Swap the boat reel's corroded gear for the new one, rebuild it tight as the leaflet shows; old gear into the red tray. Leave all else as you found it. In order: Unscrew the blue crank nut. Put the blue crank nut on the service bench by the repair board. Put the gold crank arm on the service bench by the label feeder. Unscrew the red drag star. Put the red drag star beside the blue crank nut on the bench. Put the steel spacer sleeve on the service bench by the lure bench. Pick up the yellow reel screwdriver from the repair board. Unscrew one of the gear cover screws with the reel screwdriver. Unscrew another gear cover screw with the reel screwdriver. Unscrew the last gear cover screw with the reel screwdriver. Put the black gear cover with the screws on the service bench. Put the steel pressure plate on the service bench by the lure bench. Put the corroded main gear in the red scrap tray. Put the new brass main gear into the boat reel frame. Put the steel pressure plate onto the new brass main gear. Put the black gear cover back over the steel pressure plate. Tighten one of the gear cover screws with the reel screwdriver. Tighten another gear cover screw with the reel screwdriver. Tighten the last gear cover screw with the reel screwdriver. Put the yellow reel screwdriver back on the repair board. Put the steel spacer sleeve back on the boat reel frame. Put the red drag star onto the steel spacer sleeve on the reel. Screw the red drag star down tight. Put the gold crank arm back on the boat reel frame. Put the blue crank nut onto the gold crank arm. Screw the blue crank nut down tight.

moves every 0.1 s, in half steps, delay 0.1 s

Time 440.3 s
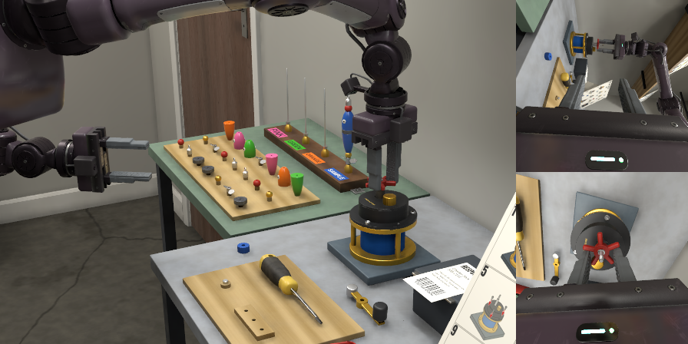C521 R545632586499600500576501564033e503535532 L444627611598500480500400500050e306607601

R494498499500554498500
R492498498500594500500
R490498498500612500500
R490498500500614500500
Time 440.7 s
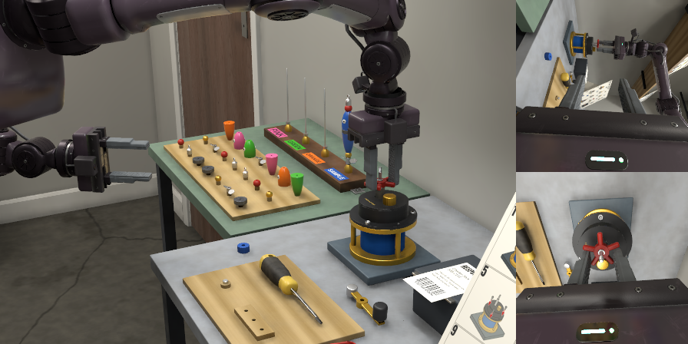C521 R544633586499600500595501531033e503537530 L444627611598500480500400500050e306607601

R489498502500614500500
R491498504500614500500e500506498
R491498504500614500500e501504504
R493498507500614500500
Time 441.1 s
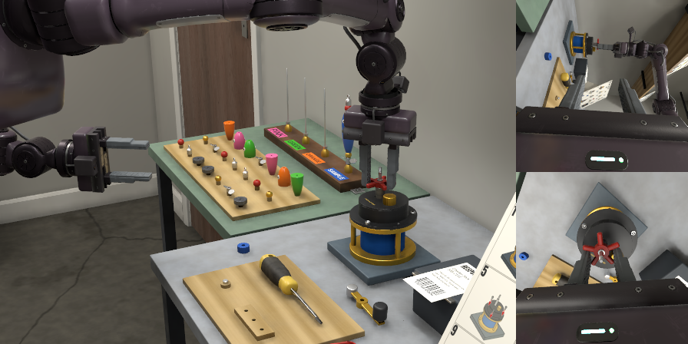C521 R543633586499600501585501448033e503540528 L444627611598500480500400500050e307607601

R495498507500616500500
R496498509500616500500
R496498509500614500500
R498498510500614500500e502502511
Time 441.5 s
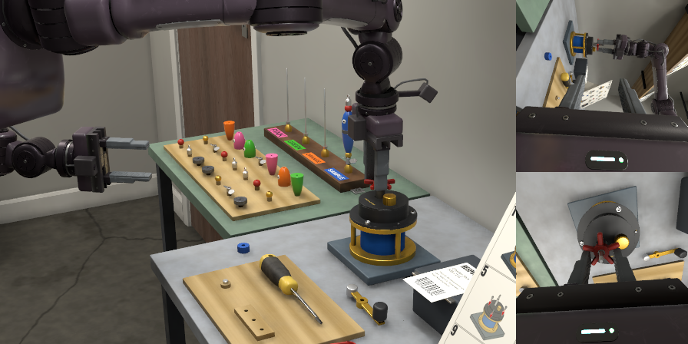C521 R542633587500600501514501401033e503542528 L444627611598500480500400500050e307607601

R500498508500614500500e503498517
R502498509500614500500e503498517
R503498507500614500500e502500513
R505498505500614500500e502498513
